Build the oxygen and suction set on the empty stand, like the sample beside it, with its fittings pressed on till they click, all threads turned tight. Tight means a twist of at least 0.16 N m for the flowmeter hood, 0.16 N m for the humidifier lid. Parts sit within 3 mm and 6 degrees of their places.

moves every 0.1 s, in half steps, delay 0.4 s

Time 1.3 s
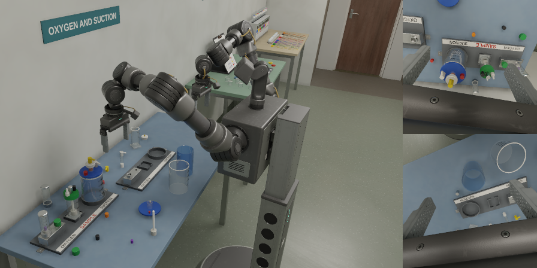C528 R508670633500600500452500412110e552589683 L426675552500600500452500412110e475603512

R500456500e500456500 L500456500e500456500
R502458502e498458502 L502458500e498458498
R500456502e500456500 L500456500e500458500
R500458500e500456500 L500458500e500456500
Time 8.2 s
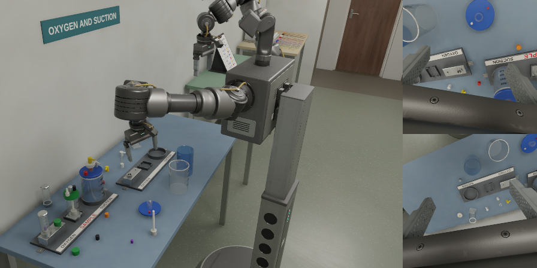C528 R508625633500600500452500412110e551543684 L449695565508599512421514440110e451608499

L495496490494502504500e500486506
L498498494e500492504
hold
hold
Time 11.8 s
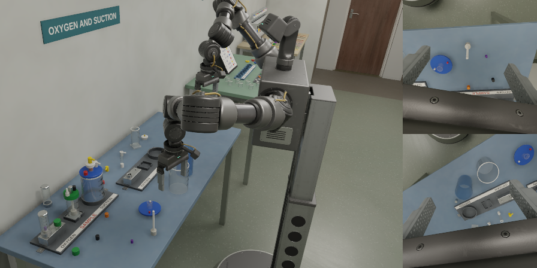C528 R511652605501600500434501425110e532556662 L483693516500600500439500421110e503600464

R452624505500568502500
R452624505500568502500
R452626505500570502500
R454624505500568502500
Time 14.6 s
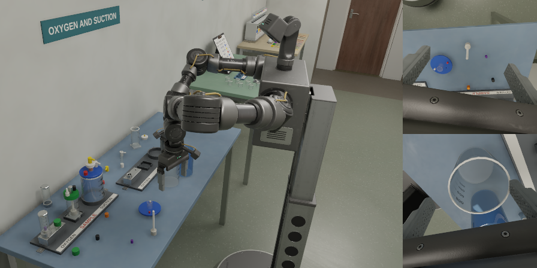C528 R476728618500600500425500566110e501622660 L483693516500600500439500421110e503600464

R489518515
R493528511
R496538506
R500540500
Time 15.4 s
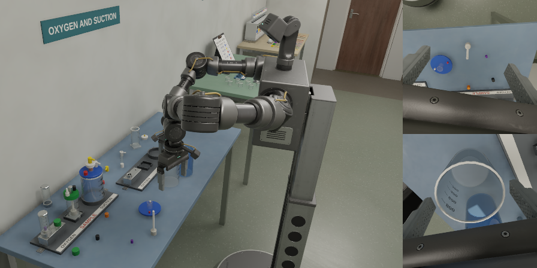C528 R474734620500600500425500566110e501626661 L483693516500600500439500421110e503600464

hold
R500500500500500500482
hold
hold
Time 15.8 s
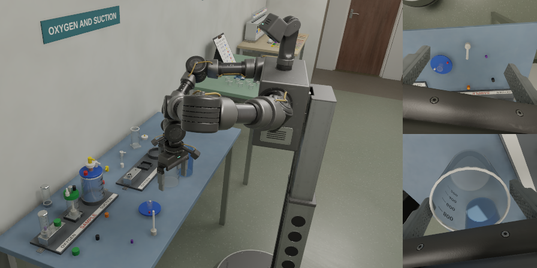C528 R474739620500600500425500566110e501630660 L483693516500600500439500421110e503600464

hold
hold
hold
R498486502500500500496
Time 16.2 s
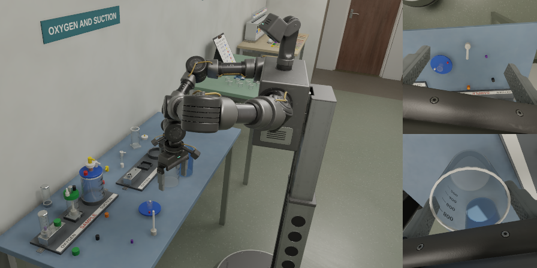C528 R474739620500600500425500566095e501630660 L483693516500600500439500421110e503600464

R492468507
R475446520
R456436537500502500500
R434444561500504500500
R419458584500504500500e502496532
R421476602500504500500
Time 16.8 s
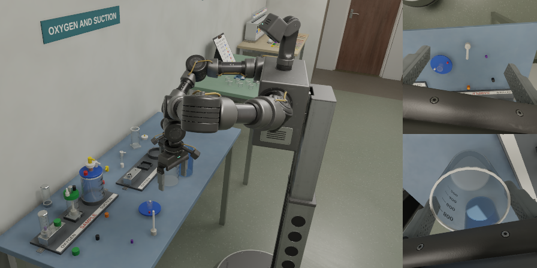C528 R473736621500600500425500566095e501628660 L483693516500600500439500421110e503600464

R432484615500506502500
R450488624500506502500e507510548
R470490626500506502500e510512557
R490492621500504500500e514514563 Le500500500
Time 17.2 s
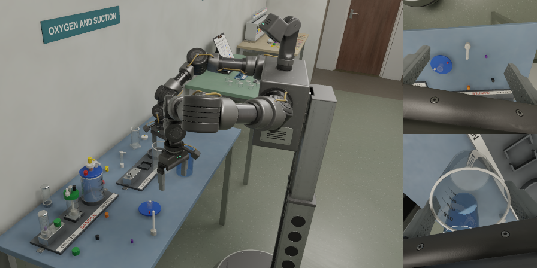C528 R461725632500600500426500567095e501622665 L483693516500600500439500421110e503600464

R502494614500504500500
R510502594
R511502575502502500500
R511514551502502500500
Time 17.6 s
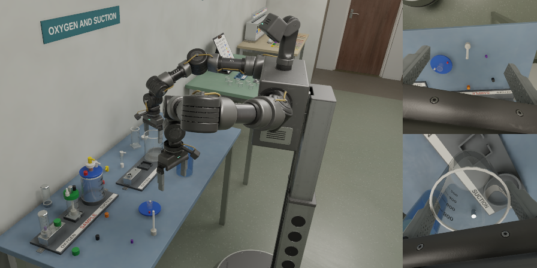C528 R450723656500600500429500570095e503625674 L483693516500600500439500421110e502600464

R510518533
R505518518
R505516512
hold
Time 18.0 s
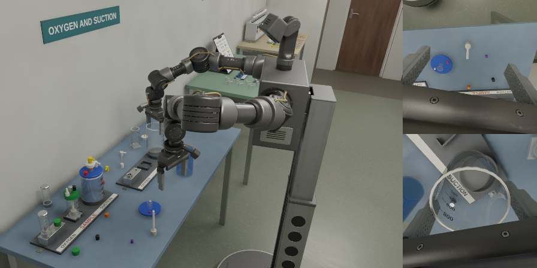C528 R451723676500600500430500572095e506626686 L483693516500600500439500421110e503600464

hold
hold
hold
R500498500
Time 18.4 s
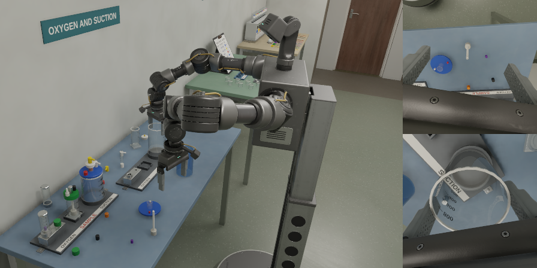C528 R452727681500600500431500572095e507628689 L483693516500600500439500421110e503600464

R500506500
R500518502
R500530502e502534494
R500534502
R500532500
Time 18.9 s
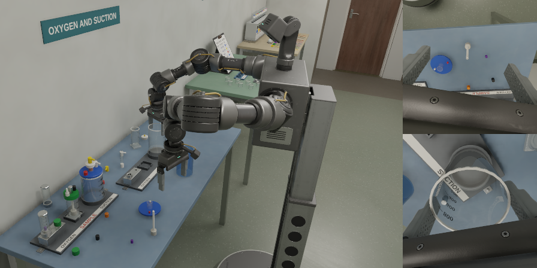C528 R452727681500600500431500572095e507628689 L483693516500600500439500421110e503600464

R500524500
R500516500
R502506500
hold
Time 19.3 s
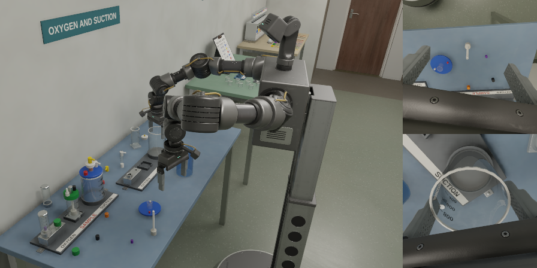C528 R452733682500600500431500572095e507634688 L483693516500600500439500421110e503600464

hold
hold
R500500500500500500511
hold
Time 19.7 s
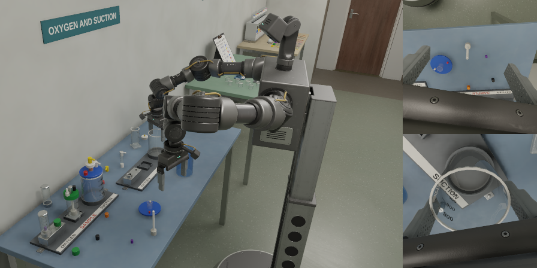C528 R452736682500600500431500572095e507637686 L483693516500600500439500421110e503600464

hold
hold
R500494500
R500482500
R500468500
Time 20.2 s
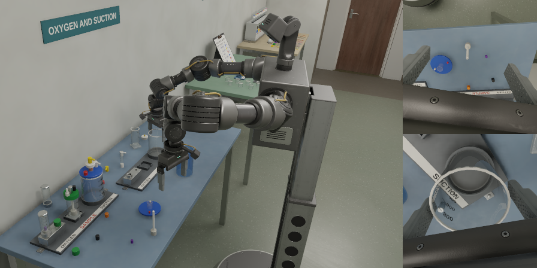C528 R452736682500600500431500572106e507637686 L483693516500600500439500421110e503600464

R500462500
R502454500
R504442498
R515440487500502500500
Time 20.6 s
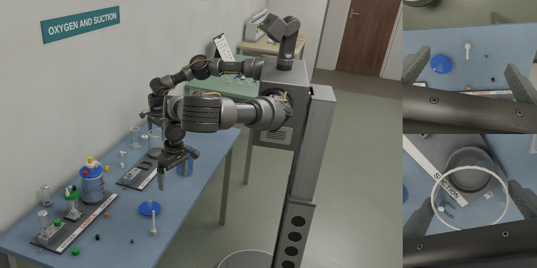C528 R452734682500600500431500572106e507636687 L483693516500600500439500421110e503600464

R532450468
R555468448500504500500
R575484427500506500500
R590498414498506498500
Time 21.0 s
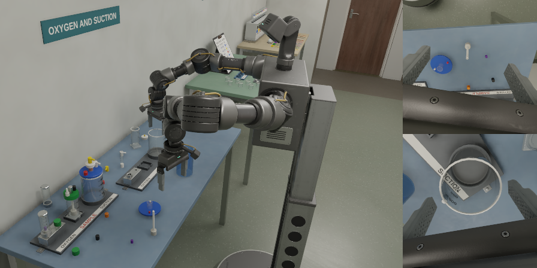C528 R452723681500600500431500572106e508628690 L483693516500600500439500421110e503600464

R594502407498506498500
R596506405500506498500
R594510405500506498500
R585520416500504498500
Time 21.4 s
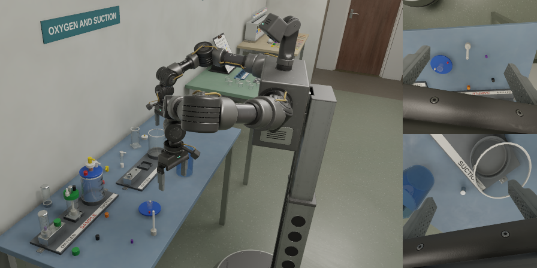C528 R464718669499600501433499574106e511622698 L483693516500600500439500421110e503600464

R566532433500504500500
R545540457
R525540478498502498500
R510530493
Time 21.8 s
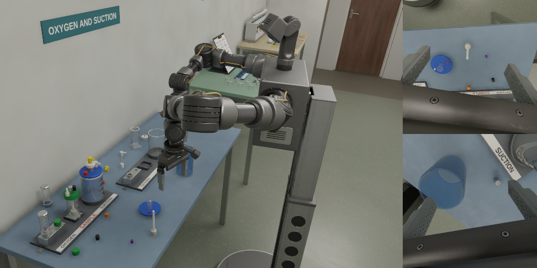C528 R484719651500600500436500577106e511623698 L483693516500600500439500421110e503600464

hold
hold
hold
R500510500
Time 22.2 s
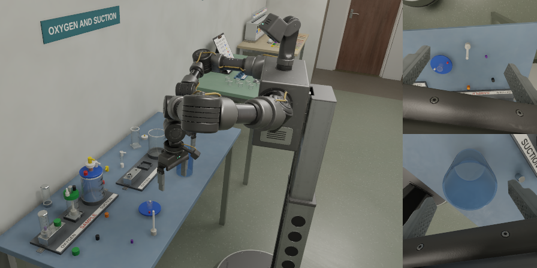C528 R492726643500600500438500578106e509630694 L483693516500600500439500421110e503600464

R500520500
R500526502
R498522502
R500514500
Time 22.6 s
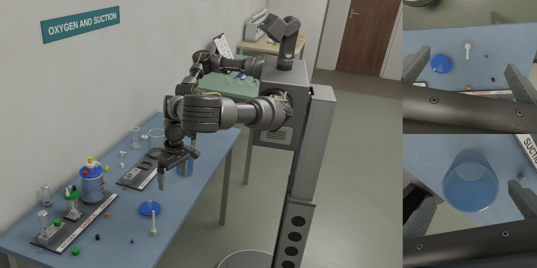C528 R492728643500600500438500578106e509631694 L483693516500600500439500421110e503600464

hold
hold
R500498500500500500478
hold
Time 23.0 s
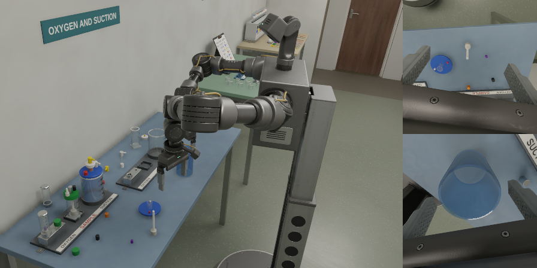C528 R492732643500600500438500578106e509634694 L483693516500600500439500421110e503600464

hold
hold
hold
R500500500500500502497
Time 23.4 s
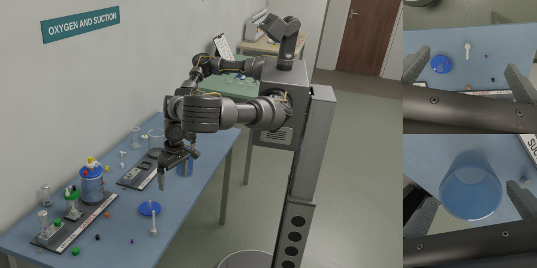C528 R492732643500600500438500578095e509635693 L483693516500600500439500421110e503600464

hold
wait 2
R498486502
R496466506
R485434515e499444510
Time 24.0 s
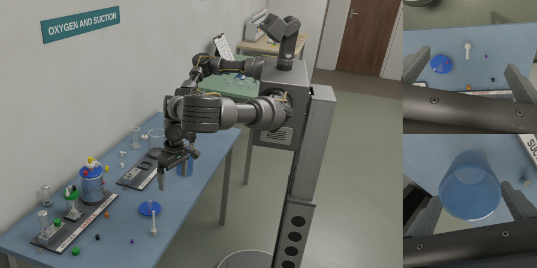C528 R492732643500600500438500578087e509635694 L483693516500600500439500421110e503600464

R476408526
R460394537e511408517
R449388550e517398517
R444390556e519404511
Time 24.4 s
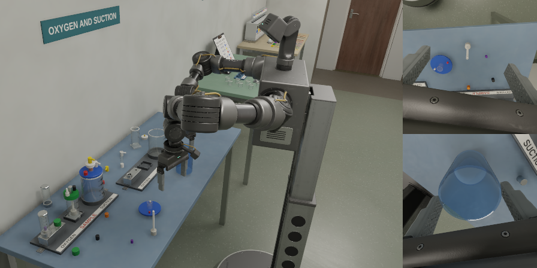C528 R491728644500600500438500578087e510633694 L483693516500600500439500421110e503600464

R442392558
R436400562
R430416569e513434489
R421442575e503452478
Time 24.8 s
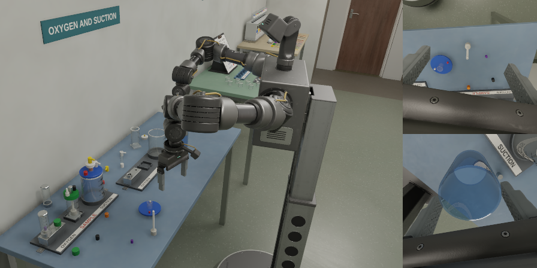C528 R482707652500600500438500578087e512615698 L483693516500600500439500421110e503600464

R419468576e490480471
R428492569
R442504556
R459516541
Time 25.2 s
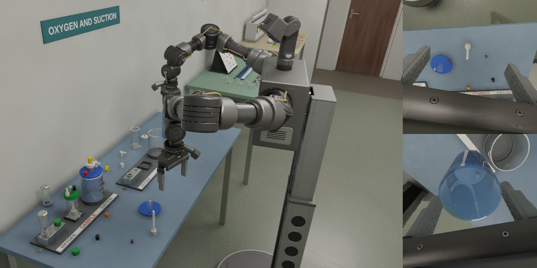C528 R469687665500600500438500578087e516600700 L483693516500600500439500421110e503600464

R474522528
R485520515
R493516509
R496508504
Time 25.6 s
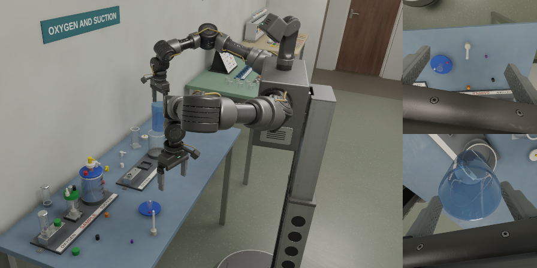C528 R455686678500600499438501578087e514598694 L483693516500600500439500421110e503600464

hold
hold
hold
R504514502
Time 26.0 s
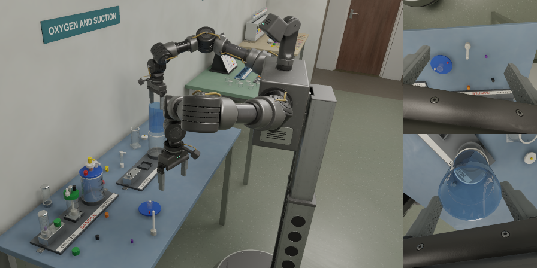C528 R452690681500600500438500578087e511602692 L483693516500600500439500421110e503600464

R504530504
R504552504
R502566502
R502576502
R500574500
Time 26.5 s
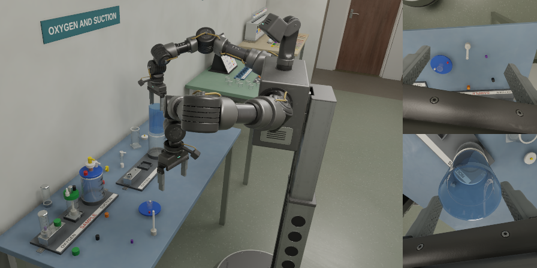C528 R452692681500600500438500578087e511603692 L483693516500600500439500421110e503600464

R500576500
R500572500
R502568500
R502562500
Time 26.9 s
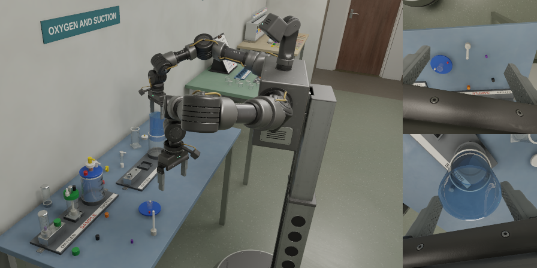C528 R452705682500600500438500578087e510611693 L483693516500600500439500421110e503600464

R500550500
R500536500
R500524500
R502516500e498522498
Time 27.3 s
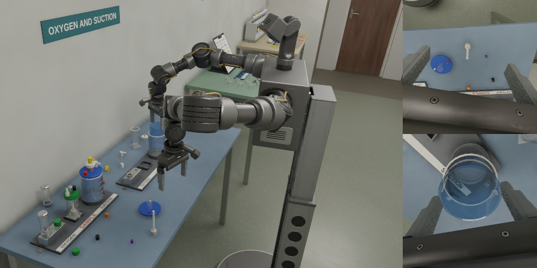C528 R452720682500600500438500578087e508621692 L483693516500600500439500421110e503600464

Re498516500
hold
R500502500
hold
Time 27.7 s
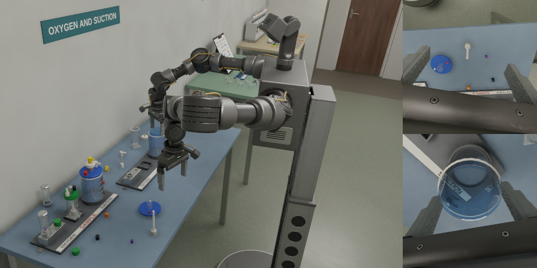C528 R452727682500600500438500578087e507628690 L483693516500600500439500421110e503600464

hold
R500498500500500500511
hold
hold
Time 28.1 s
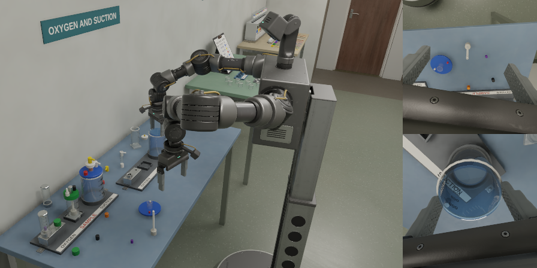C528 R452728682500600500438500578087e508630690 L483693516500600500439500421110e502599464

hold
hold
hold
R502492500
R506478500
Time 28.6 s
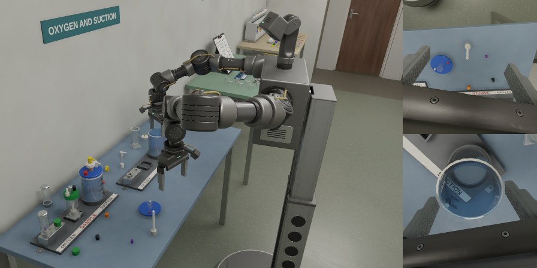C528 R452728682500600500438500578098e508630690 L483693516500600500439500421110e502599464

R518460503
R541444507
R569440511
R599448515
R619458518500500498500
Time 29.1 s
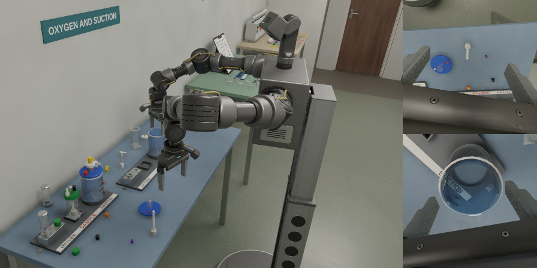C528 R453725682500600500438500578098e508628691 L483693516500600500439500421110e502599464

R630462519
R627464517
R627464515e577470573
R627464515e579470565
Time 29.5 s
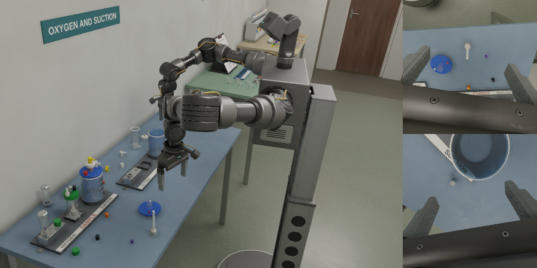C528 R468714684499600500438499578098e516618706 L483693516500600500439500421110e502599464

R629464517
R621468518
R603472515
R577480511
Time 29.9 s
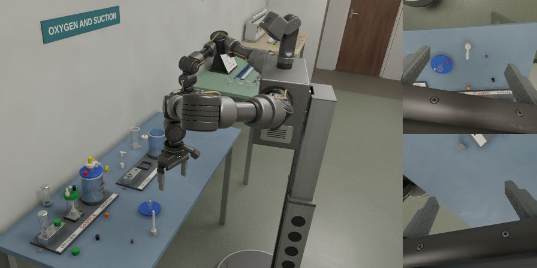C528 R494707688499600500438499578098e531612724 L483693516500600500439500421110e502599464

R553486506
R530492504
R514496501
hold
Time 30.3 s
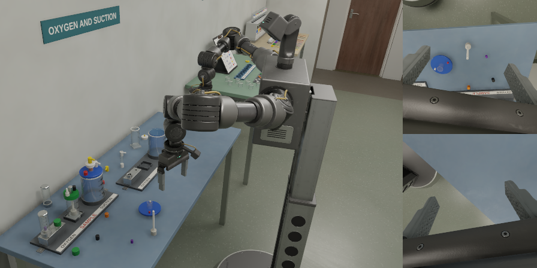C528 R517700691499600500438499578098e548608735 L483693516500600500439500421110e502599464

hold
hold
B500500497
B500500489
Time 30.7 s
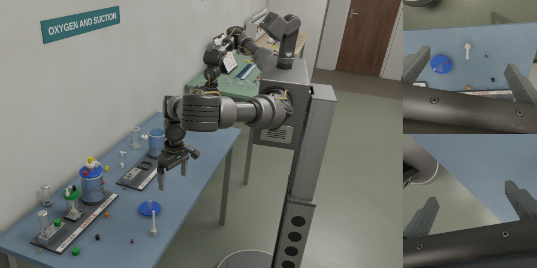C528 R522699692500600500438500578098e553607738 L483693516500600500439500421110e502599464

B500500477
B500500464
R502502504 L500498504 B500500452
L500498506 B500500442
B500500434
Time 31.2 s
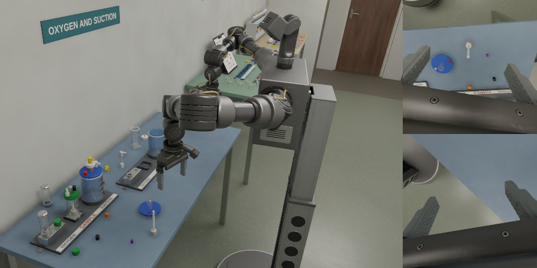C528 R524698693500600500439500579098e555607739 L482693518500600500437500422110e501599465

R502500502 L500500502 B500500427
B500500422
B500500419
B500500417
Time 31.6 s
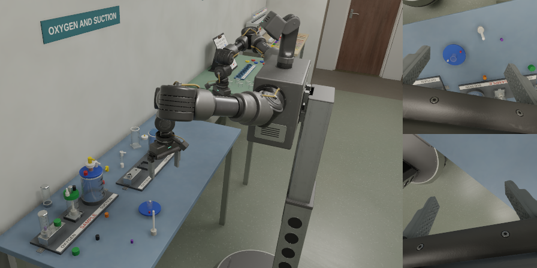C528 R540699703500600500451500587098e574608743 L473693536500600500427500432110e486599478

R502500500 B500500418
B500500420
B501500425
B501500433
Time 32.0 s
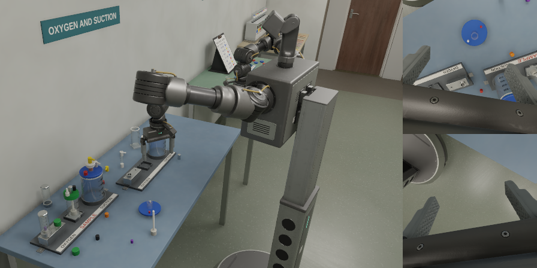C528 R567699713500600500471500596098e609608745 L464693565500600500413500450110e465599505

B500500442
B500500451
R498498498 B500500462
L500500496 B500500474
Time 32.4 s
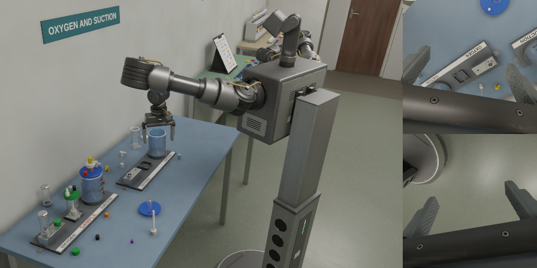C528 R596699717500600500493500600098e644608739 L463693596500600500405500470110e450599538

B500500488
R496500500 L498500496 B504500497
B513500500
R496500500 B524500500
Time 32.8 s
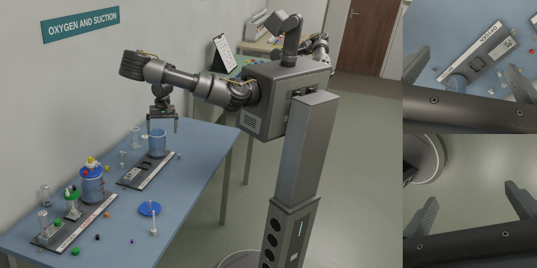C528 R613699716500600500507500600098e666608730 L465693613500600500401500483110e444599560

B535500499
B545500498
B555500498
B562500498
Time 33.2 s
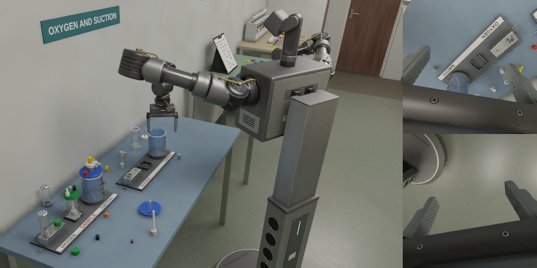C528 R612698718500600500508500600098e667608731 L464692616500600501401500484110e443599564

B566500498
B569500499
B571500499
B570500499
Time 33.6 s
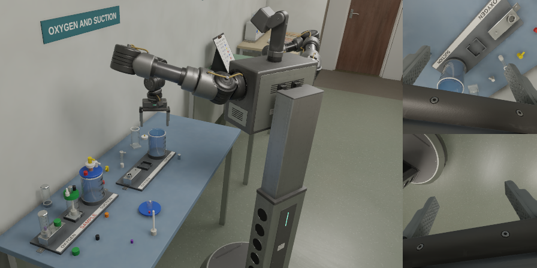C528 R601699735500600500508500600098e657608745 L453693633500600500401500484110e433599579

B566500499
B561500499
B554500499
B546500499
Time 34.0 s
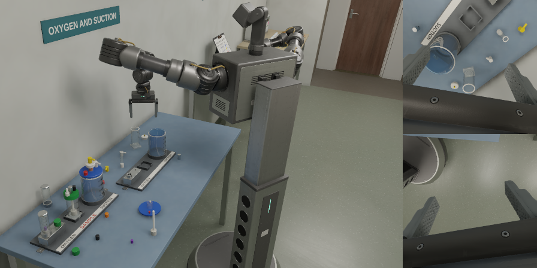C528 R585699758500600500508500600098e642608768 L436693657500600500401500485110e417599603

B536500500
B525500500
B513500500
B504500504
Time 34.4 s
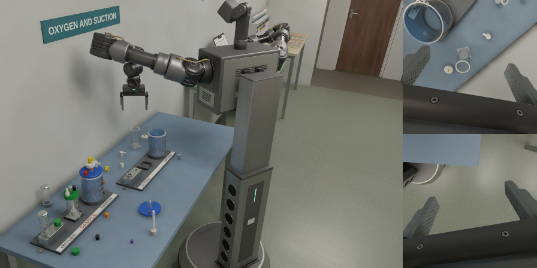C528 R571699779500600500508500600098e628608789 L422693678500600500401500485110e402599624

B499500515
B499500530
R496498498 L498500496 B500500544
B500500556
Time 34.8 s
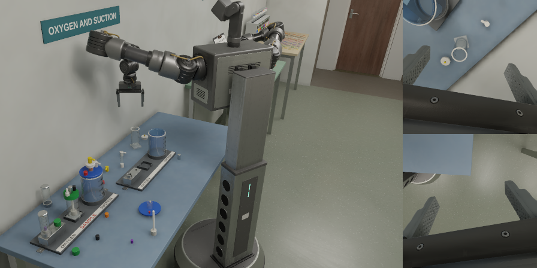C528 R567699787501600500509500600098e622608798 L417693686500600500401500485110e396599634

L494504498 B500500565
B500500572
R502498496 B500500578
B500500580
